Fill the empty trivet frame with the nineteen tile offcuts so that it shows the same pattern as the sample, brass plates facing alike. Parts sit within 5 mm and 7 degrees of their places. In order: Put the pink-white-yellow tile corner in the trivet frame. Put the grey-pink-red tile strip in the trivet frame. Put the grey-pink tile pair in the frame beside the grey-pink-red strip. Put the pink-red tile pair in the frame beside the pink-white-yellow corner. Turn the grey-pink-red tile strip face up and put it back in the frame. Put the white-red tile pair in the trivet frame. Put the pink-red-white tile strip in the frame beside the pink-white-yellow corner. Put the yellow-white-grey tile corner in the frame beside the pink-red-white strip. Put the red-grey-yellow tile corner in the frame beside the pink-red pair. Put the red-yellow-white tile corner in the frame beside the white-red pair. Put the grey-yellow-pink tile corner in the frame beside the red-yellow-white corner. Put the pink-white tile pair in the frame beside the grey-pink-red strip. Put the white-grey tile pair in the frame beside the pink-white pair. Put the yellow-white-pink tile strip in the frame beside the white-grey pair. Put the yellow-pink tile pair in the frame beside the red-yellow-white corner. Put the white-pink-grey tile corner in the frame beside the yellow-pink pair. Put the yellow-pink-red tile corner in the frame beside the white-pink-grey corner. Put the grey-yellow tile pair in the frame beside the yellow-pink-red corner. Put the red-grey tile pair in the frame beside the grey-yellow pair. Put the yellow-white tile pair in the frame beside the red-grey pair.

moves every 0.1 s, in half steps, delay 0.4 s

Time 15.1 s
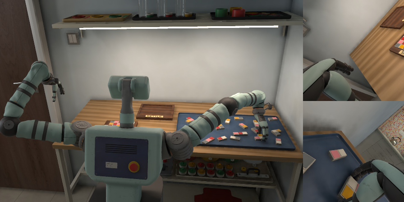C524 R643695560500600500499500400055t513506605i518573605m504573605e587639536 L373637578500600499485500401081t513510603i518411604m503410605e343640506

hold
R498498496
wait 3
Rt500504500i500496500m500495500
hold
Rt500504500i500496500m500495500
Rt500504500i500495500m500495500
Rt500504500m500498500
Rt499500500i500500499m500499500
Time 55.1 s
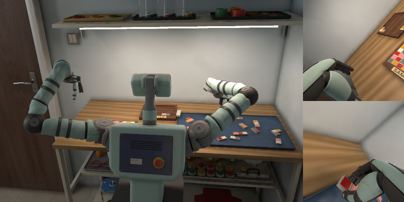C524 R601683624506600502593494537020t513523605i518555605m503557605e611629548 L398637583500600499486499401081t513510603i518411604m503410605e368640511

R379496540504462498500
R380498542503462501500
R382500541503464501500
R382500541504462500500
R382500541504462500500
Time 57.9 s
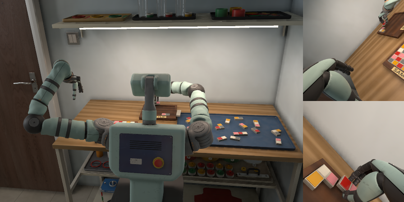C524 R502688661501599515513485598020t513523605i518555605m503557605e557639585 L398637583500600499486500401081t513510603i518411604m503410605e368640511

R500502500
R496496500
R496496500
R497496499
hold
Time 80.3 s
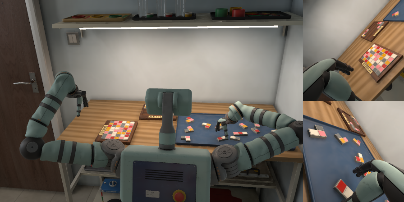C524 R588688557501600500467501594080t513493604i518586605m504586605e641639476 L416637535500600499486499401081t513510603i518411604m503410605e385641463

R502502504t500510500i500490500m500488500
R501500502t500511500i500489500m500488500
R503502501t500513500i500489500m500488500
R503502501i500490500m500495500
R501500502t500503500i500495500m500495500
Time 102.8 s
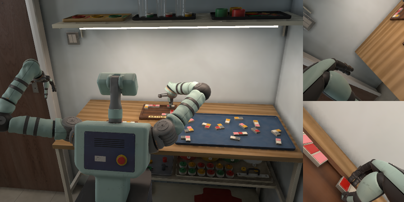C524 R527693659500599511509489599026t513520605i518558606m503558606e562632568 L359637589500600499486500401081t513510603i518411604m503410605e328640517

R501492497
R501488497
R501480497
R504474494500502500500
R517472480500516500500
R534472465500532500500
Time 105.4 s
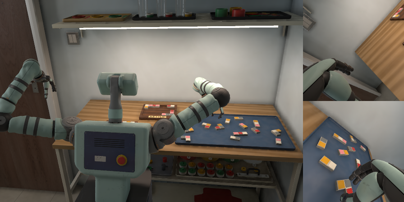C524 R593683594502600498573497432031t513517605i518561606m503561606e579629536 L359637589500600499486500401081t513510603i518411604m503410605e328640517

R560516441500556500500
R543518456501540497500
R523510475501522497500
hold
hold
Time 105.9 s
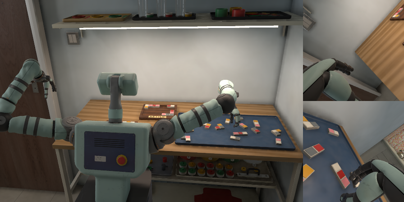C524 R613686574499600499515499401031t513517605i518561606m503561606e582634530 L359637589500600500486500401081t513510603i518411604m503410605e328640517

hold
hold
R498496496
R496494496
hold
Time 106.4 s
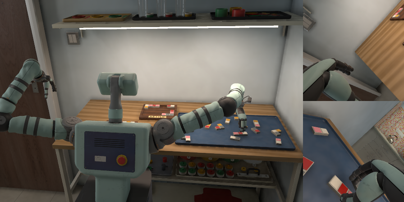C524 R617688570500600500501500400031t513517605i518561606m503561606e583635529 L359637589500600499486500401081t513510603i518411604m503410605e328640517

hold
hold
R500514496
R502532495
R503530496
R501520497
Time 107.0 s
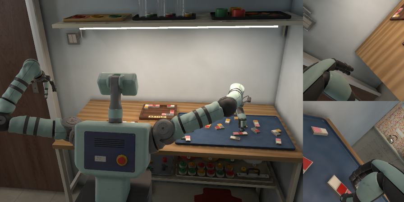C524 R617688570500600500501500400031t513517605i518561606m503561606e583635529 L359637589500600499486500401081t513510603i518411604m503410605e328640517

hold
R498498496
hold
hold
Rt500506500i500494500m500494500
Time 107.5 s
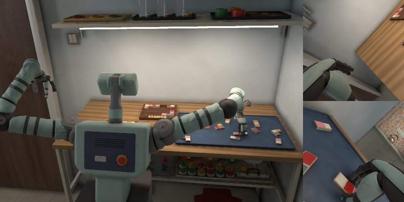C524 R618695570500600499501499400031t513517605i518561606m503561606e584638529 L359637589500600499486500401081t513510603i518411604m503410605e328640517

hold
Rt500506500i500494500m500494500
Rt500505500i500495500m500495500
Rt500503499i500497499m500499499
Rt500508498i500495499m500498499
Rt500511497i500494498m500497498
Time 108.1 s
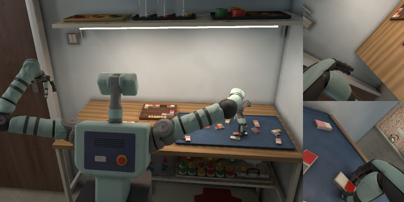C524 R618695570500600500501500400022t513521605i518556606m503556606e584638529 L359637589500600499486500401081t513510603i518411604m503410605e328640517

hold
R498492496i500493498m500495499
R498482496
R488472504500496500500
R470464515502490499500
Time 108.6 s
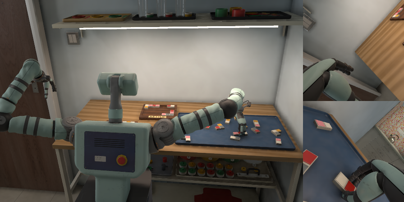C524 R618695570500600500501500400020t513522605i518555606m503555605e584638529 L359637589500600499486500401081t513510603i518411604m503410605e328640517

R444462530503482501500
R415466545503474501500
R398472555503468501500
R393478558503466501500
R393484558504468503500
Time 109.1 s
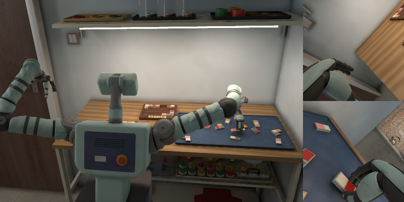C524 R611689574500600501509501400020t513522605i518555605m503555606e583635529 L359637589500600500486500401081t513510603i518411604m503410605e328640517

R393486558504468504500
R393488560504466504500
R393490560504466503500
R392492561504466503500
R392494561504466504500t502511497i499493498
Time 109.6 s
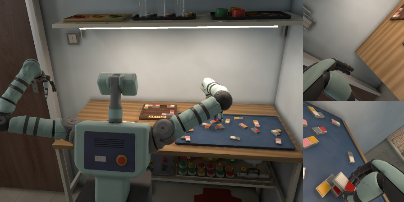C524 R582684591499600503539503408020t513522605i518555605m503555606e578629539 L359637589500600499486499401081t513510603i518411604m503410605e328640517

R392496561503466505500
R393496560503466505500e447504573
R393498560503466505500
R393500560503466505500
R393500560504466504500
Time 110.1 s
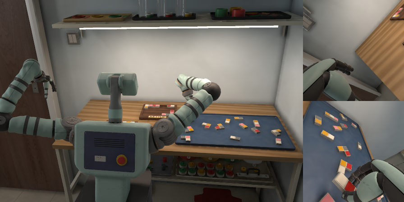C524 R553682608496600505567506426020t514522604i518555605m503555606e567625557 L359637589500600499486500401081t513510603i518411604m503410605e328640517

R393500560504466504500
R393502560503466505500
R393504560503466505500t500510497
R394508561503466505500
R394510561503466505500 L503496496
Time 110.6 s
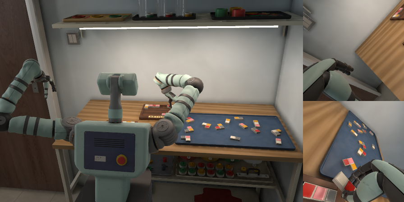C524 R524682626492600505587510451020t514522604i518555605m503555606e548626575 L359637589500600499486500401081t513510603i518411604m503410605e328640517

R406514553503468505500
R428520540503476505500
R458518523502486504500e455534518
R484508508
hold
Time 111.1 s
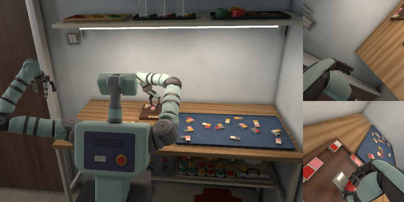C524 R495685643487599502597513481020t514522604i518555605m503555606e522630587 L359637589500600499486500401081t513510603i518411604m503410605e328640517

hold
hold
hold
hold
R504498498t499510498m501496498
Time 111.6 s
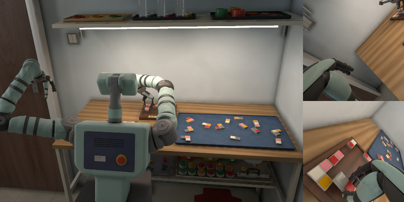C524 R489688646486599502598514487020t514522604i518555605m503555606e516634589 L359637589500600499486500401081t513510603i518411604m503410605e328640517

hold
hold
hold
B499502500
B496508501
B494511502
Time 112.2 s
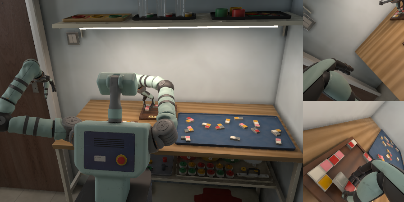C524 R489688647486599502598515487020t513522604i518554605m504555605e517634589 L359637589500600499486500401081t513510603i518411604m503410605e328640517

B496508502
hold
hold
hold
hold
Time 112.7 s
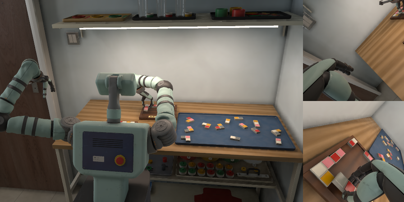C524 R485688645486599502598514487020t513522604i518554605m504555605e512634588 L355637588501600499486500401081t513510603i518411604m503410605e325640515

hold
Rt501511497i500494498
hold
hold
hold
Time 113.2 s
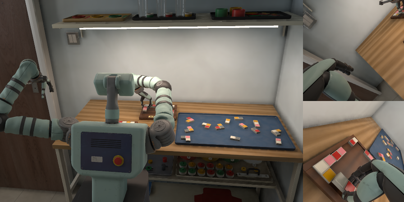C524 R485688646485599502598515487020t513522604i518554605m504555605e512634588 L355637588500600499486499401081t513510603i518411604m503410605e325640515

R506502495498500501500
R510508493498502501500
R508516494
R504522498
R502516499
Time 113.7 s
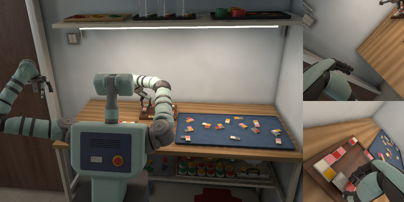C524 R485688646485599501598515487020t513522604i518554605m504555605e513635588 L355637588500600499486499401081t513510603i518411604m503410605e325640515

R500504500t502511498
R500496500
R500496500
hold
R502498499
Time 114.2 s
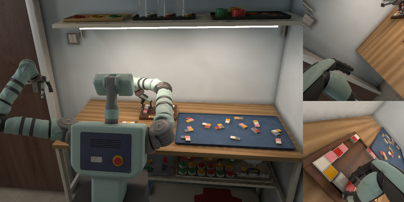C524 R486693645485599501598515486020t513522604i518554605m504555605e514637589 L355637588500600499486500401081t513510603i518411604m503410605e325640515

hold
hold
Rt501508498i500495499m500497499
Rt501503500i500498500m500499500
R502496499t500499500i500501500m500501500
